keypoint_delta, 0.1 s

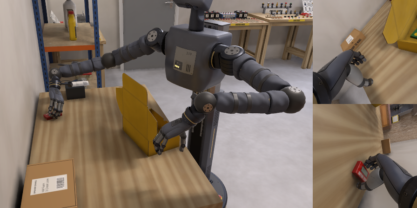R -531 761 1373, -36 86 -35, 69 0 -73, 60, tips 15 8 125, 20 83 126, 4 83 126, -13 83 122, -26 82 111. L 73 611 870, 1 100 0, 100 -1 2, 64, tips 15 -7 124, 21 -86 125, 4 -86 125, -13 -87 121, -27 -89 109. Base. Camera 778, 2 45 90, 100 -4 0

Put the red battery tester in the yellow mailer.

R500501500503500497497500503t500503500i500500500m500500500l499508498 L500500500t500500500i500499500m500499500r500500500l499498499 B500500500
